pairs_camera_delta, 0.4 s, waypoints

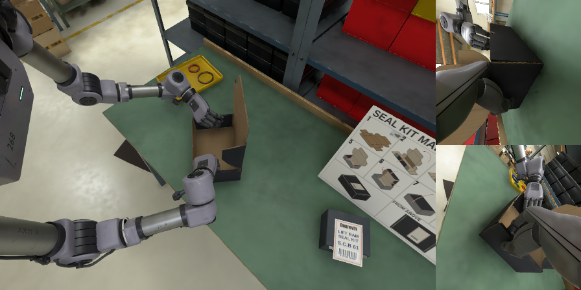R -34 105 856, 26 42 87, -21 -85 48, 3, tips 16 37 124, 21 56 125, 5 55 125, -11 54 121, -29 53 109. L -7 -93 999, 78 31 54, -12 -78 61, 5, tips 14 -38 122, 21 -56 124, 5 -59 124, -12 -61 122, -31 -63 109. Base. Camera 841, -6 -52 -85

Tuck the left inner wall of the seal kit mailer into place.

R: position x=-1 y=+2 z=+3 rotation rx=-0.2 ry=+0.0 rz=+0.3 grip=-3 thumb thumb_x=+4 thumb_y=+31 thumb_z=-15 index index_x=-2 index_y=-20 index_z=-9 middle middle_x=+0 middle_y=-6 middle_z=-3 ring ring_x=+0 ring_y=-3 ring_z=-1 little little_x=+0 little_y=+0 little_z=+0 | L: position x=+0 y=+2 z=+3 rotation rx=+10.5 ry=-1.8 rz=+0.5 grip=-5 thumb thumb_x=+4 thumb_y=-19 thumb_z=-7 index index_x=-1 index_y=+12 index_z=-4 middle middle_x=+0 middle_y=+7 middle_z=-2 ring ring_x=+0 ring_y=+5 ring_z=-2 little little_x=-1 little_y=+3 little_z=+0 | base forward=+0 left=+0 turn_left=+0.0
